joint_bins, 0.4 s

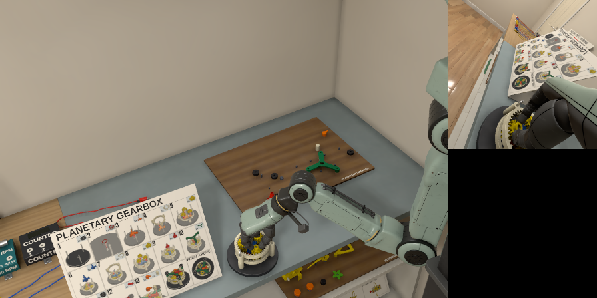R joints -54 -3 123 10 -82 -24, 309 397 86, 11 1 -99, 21 98 4, 3, tips 19 41 149, 21 73 149, 8 53 80, -13 50 71. Torso joints 668. Base. Camera -620 694 1271, 75 -18 -64, -30 -95 -8

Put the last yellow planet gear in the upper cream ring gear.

128 128 128 128 128 128 7 128 125 129 127 131 129 128 128 128 128 128 128 128 128 128 128
